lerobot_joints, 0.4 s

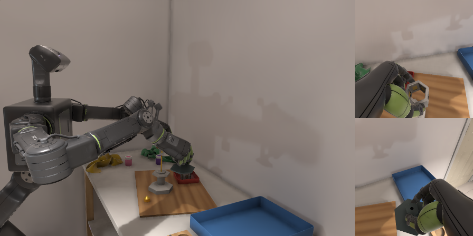R joints 90 65 -79 112 -115 61 -90, 550 -237 247, 23 51 -83, 90 -43 -1, 10, tips 15 31 123, 16 67 125, 6 45 62, -10 43 56, -22 42 50. L joints 84 18 -71 108 43 -105 119, 517 -2 235, 25 -35 -90, -82 -57 0, 29, tips 15 -17 124, 14 -76 125, 6 -45 63, -10 -43 56, -22 -41 51. Torso joints 386. Base. Camera 394 -1138 569, 15 97 -18, 99 -14 3
{"right_j1.pos": 90.3, "right_j2.pos": 65.1, "right_j3.pos": -79.0, "right_j4.pos": 111.7, "right_j5.pos": -115.3, "right_j6.pos": 61.4, "right_j7.pos": -90.5, "right_grip.pos": 10, "right_thumb_x.pos": 15.2, "right_thumb_y.pos": 31.4, "right_thumb_z.pos": 123.4, "right_index_x.pos": 16.0, "right_index_y.pos": 66.8, "right_index_z.pos": 125.3, "right_middle_x.pos": 6.1, "right_middle_y.pos": 45.3, "right_middle_z.pos": 62.4, "right_ring_x.pos": -10.0, "right_ring_y.pos": 43.0, "right_ring_z.pos": 55.9, "right_little_x.pos": -21.9, "right_little_y.pos": 41.8, "right_little_z.pos": 50.5, "left_j1.pos": 83.8, "left_j2.pos": 17.9, "left_j3.pos": -71.3, "left_j4.pos": 107.7, "left_j5.pos": 43.5, "left_j6.pos": -105.3, "left_j7.pos": 118.8, "left_grip.pos": 30, "left_thumb_x.pos": 14.6, "left_thumb_y.pos": -16.6, "left_thumb_z.pos": 124.3, "left_index_x.pos": 14.1, "left_index_y.pos": -75.6, "left_index_z.pos": 125.2, "left_middle_x.pos": 6.5, "left_middle_y.pos": -45.1, "left_middle_z.pos": 62.9, "left_ring_x.pos": -10.1, "left_ring_y.pos": -42.9, "left_ring_z.pos": 56.0, "left_little_x.pos": -21.8, "left_little_y.pos": -41.5, "left_little_z.pos": 51.0, "t1.pos": 385.6, "forward.pos": 0.0, "left.pos": 0.0, "turn_left.pos": 0.0}

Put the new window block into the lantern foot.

{"right_j1.pos": 90.7, "right_j2.pos": 65.0, "right_j3.pos": -78.4, "right_j4.pos": 111.5, "right_j5.pos": -114.5, "right_j6.pos": 62.1, "right_j7.pos": -91.0, "right_grip.pos": 0, "right_thumb_x.pos": 17.4, "right_thumb_y.pos": 47.2, "right_thumb_z.pos": 117.9, "right_index_x.pos": 18.0, "right_index_y.pos": 50.7, "right_index_z.pos": 120.6, "right_middle_x.pos": 6.1, "right_middle_y.pos": 45.3, "right_middle_z.pos": 62.3, "right_ring_x.pos": -10.2, "right_ring_y.pos": 43.2, "right_ring_z.pos": 55.8, "right_little_x.pos": -21.5, "right_little_y.pos": 41.8, "right_little_z.pos": 50.4, "left_j1.pos": 87.7, "left_j2.pos": 26.5, "left_j3.pos": -73.9, "left_j4.pos": 114.7, "left_j5.pos": 49.2, "left_j6.pos": -103.4, "left_j7.pos": 121.3, "left_grip.pos": 14, "left_thumb_x.pos": 16.1, "left_thumb_y.pos": -39.4, "left_thumb_z.pos": 119.4, "left_index_x.pos": 17.1, "left_index_y.pos": -53.2, "left_index_z.pos": 120.3, "left_middle_x.pos": 6.5, "left_middle_y.pos": -45.1, "left_middle_z.pos": 62.8, "left_ring_x.pos": -10.2, "left_ring_y.pos": -43.1, "left_ring_z.pos": 55.8, "left_little_x.pos": -21.3, "left_little_y.pos": -41.1, "left_little_z.pos": 51.4, "t1.pos": 380.3, "forward.pos": 0.0, "left.pos": 0.1, "turn_left.pos": 0.0}
